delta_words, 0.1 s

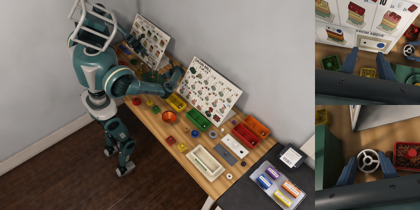R 56 1348 1337, -46 71 54, 77 1 64, 46. L -98 1227 1445, 41 85 32, 61 0 -79, 39. Base. Camera 1371, 0 79 61, 100 0 0

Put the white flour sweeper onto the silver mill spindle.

R left 1 up 41 near 2 cw 5 tipright 1 close 10 L right 0 B500500500
